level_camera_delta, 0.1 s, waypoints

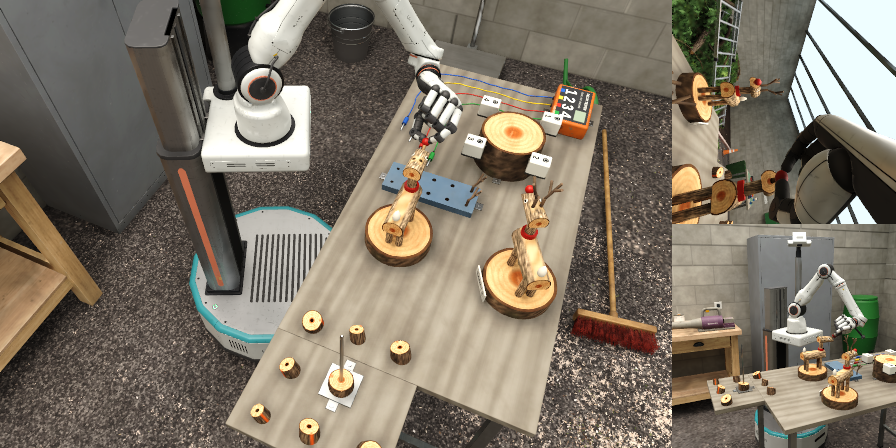R 224 944 962, -45 43 -79, 57 -54 -62, 4, tips 24 48 155, 26 82 156, 9 64 91, -14 59 82, -31 58 74. Base. Camera 2026, 0 80 60, 100 0 0

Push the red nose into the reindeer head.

R496504494500502500496t500504499i501497498m500500500r500500500l501500500 B500500500
